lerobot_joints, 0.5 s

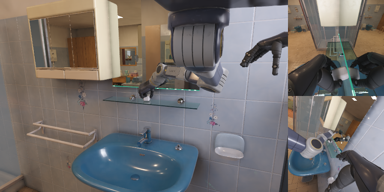R joints 17 64 -40 106 70 -90 16, 432 37 1307, -6 32 -95, 58 79 23, 96, tips 15 -12 123, 21 106 124, 4 106 125, -13 107 122, -28 104 102. L joints -1 70 74 54 -83 -44 75, 640 573 1118, 56 14 -82, 25 -97 0, 20, tips 15 -22 124, 15 -72 125, 6 -44 71, -10 -40 63, -21 -39 57. Torso joints 760. Camera -351 149 1352, 89 40 -21, 40 -92 -2
{"right_j1.pos": 17.1, "right_j2.pos": 64.0, "right_j3.pos": -39.8, "right_j4.pos": 105.5, "right_j5.pos": 69.6, "right_j6.pos": -89.7, "right_j7.pos": 15.6, "right_grip.pos": 100, "right_thumb_x.pos": 14.9, "right_thumb_y.pos": -12.0, "right_thumb_z.pos": 123.1, "right_index_x.pos": 21.1, "right_index_y.pos": 105.6, "right_index_z.pos": 124.2, "right_middle_x.pos": 3.9, "right_middle_y.pos": 106.3, "right_middle_z.pos": 125.3, "right_ring_x.pos": -12.6, "right_ring_y.pos": 106.7, "right_ring_z.pos": 121.6, "right_little_x.pos": -28.2, "right_little_y.pos": 104.4, "right_little_z.pos": 102.2, "left_j1.pos": -0.6, "left_j2.pos": 69.7, "left_j3.pos": 73.7, "left_j4.pos": 53.6, "left_j5.pos": -83.0, "left_j6.pos": -43.9, "left_j7.pos": 74.7, "left_grip.pos": 21, "left_thumb_x.pos": 14.6, "left_thumb_y.pos": -22.2, "left_thumb_z.pos": 124.3, "left_index_x.pos": 14.7, "left_index_y.pos": -71.5, "left_index_z.pos": 125.0, "left_middle_x.pos": 6.5, "left_middle_y.pos": -43.7, "left_middle_z.pos": 71.5, "left_ring_x.pos": -9.8, "left_ring_y.pos": -40.1, "left_ring_z.pos": 63.4, "left_little_x.pos": -21.1, "left_little_y.pos": -39.3, "left_little_z.pos": 57.3, "t1.pos": 760.0}

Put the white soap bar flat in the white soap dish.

{"right_j1.pos": 17.1, "right_j2.pos": 64.0, "right_j3.pos": -39.9, "right_j4.pos": 105.6, "right_j5.pos": 69.5, "right_j6.pos": -89.7, "right_j7.pos": 15.6, "right_grip.pos": 100, "right_thumb_x.pos": 14.9, "right_thumb_y.pos": -12.0, "right_thumb_z.pos": 123.1, "right_index_x.pos": 21.1, "right_index_y.pos": 105.6, "right_index_z.pos": 124.3, "right_middle_x.pos": 3.9, "right_middle_y.pos": 106.3, "right_middle_z.pos": 125.3, "right_ring_x.pos": -12.6, "right_ring_y.pos": 106.7, "right_ring_z.pos": 121.6, "right_little_x.pos": -28.2, "right_little_y.pos": 104.3, "right_little_z.pos": 102.2, "left_j1.pos": -15.0, "left_j2.pos": 70.2, "left_j3.pos": 80.2, "left_j4.pos": 81.3, "left_j5.pos": -64.2, "left_j6.pos": -47.1, "left_j7.pos": 43.6, "left_grip.pos": 6, "left_thumb_x.pos": 16.8, "left_thumb_y.pos": -42.7, "left_thumb_z.pos": 119.5, "left_index_x.pos": 17.5, "left_index_y.pos": -51.4, "left_index_z.pos": 120.1, "left_middle_x.pos": 6.5, "left_middle_y.pos": -43.8, "left_middle_z.pos": 66.5, "left_ring_x.pos": -9.7, "left_ring_y.pos": -40.1, "left_ring_z.pos": 58.8, "left_little_x.pos": -20.7, "left_little_y.pos": -39.3, "left_little_z.pos": 54.6, "t1.pos": 760.1}
